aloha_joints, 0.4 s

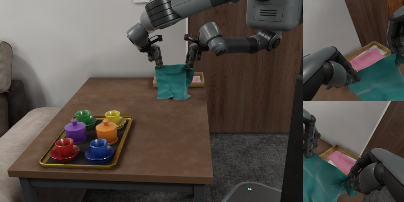R joints 15 9 -69 104 -29 -111 120, 424 17 144, 29 9 -95, 60 -79 11, 0, tips 18 41 123, 24 55 123, 6 48 125, -14 43 56. L joints 51 58 -67 97 109 -40 -31, 538 90 144, -20 -22 -95, -44 89 -11, 0, tips 12 -50 122, 23 -46 123, 6 -64 122, -14 -43 56. Torso joints 735. Base. Camera -338 1290 584, 57 -73 -38, -80 -60 -4
[0.892, 1.011, -1.175, 1.694, 1.898, -0.706, -0.536, 0.00, 0.012, -0.050, 0.122, 0.023, -0.046, 0.123, 0.006, -0.064, 0.122, -0.014, -0.043, 0.056, 0.268, 0.161, -1.201, 1.807, -0.504, -1.936, 2.102, 0.00, 0.018, 0.041, 0.123, 0.024, 0.055, 0.123, 0.006, 0.048, 0.125, -0.014, 0.043, 0.056, 0.735, 0.000, 0.000, 0.000]

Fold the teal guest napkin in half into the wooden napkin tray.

[0.907, 0.962, -1.185, 1.654, 1.875, -0.707, -0.527, 0.00, 0.020, -0.070, 0.113, 0.023, -0.036, 0.119, 0.006, -0.063, 0.121, -0.013, -0.042, 0.057, 0.259, 0.174, -1.175, 1.807, -0.494, -1.925, 2.106, 0.00, 0.020, 0.064, 0.113, 0.024, 0.048, 0.120, 0.006, 0.036, 0.118, -0.013, 0.042, 0.056, 0.735, 0.000, 0.000, 0.000]
